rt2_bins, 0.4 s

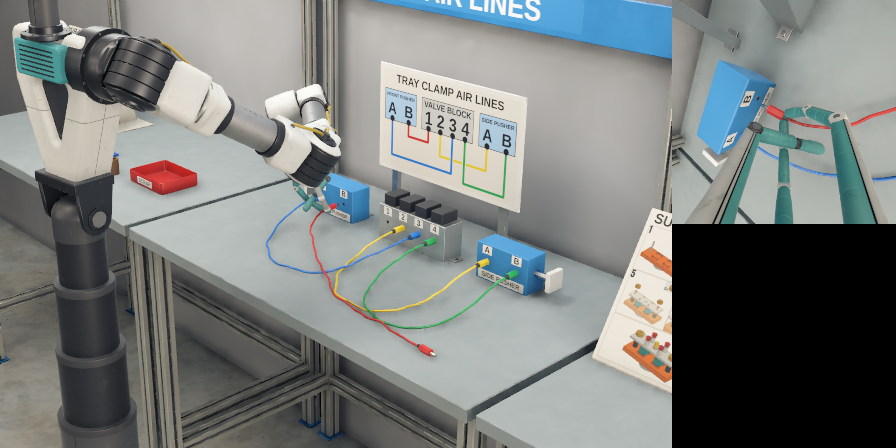R 676 -52 50, 41 -8 -91, -90 15 -42, 35, tips 0 53 154, 8 3 197, -9 5 198. Base. Camera -1097 -1633 980, 70 61 -38, 66 -75 0

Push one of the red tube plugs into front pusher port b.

0 129 128 127 130 128 127 226 128 128 128 128 128 128 128 128 128 128 128 128
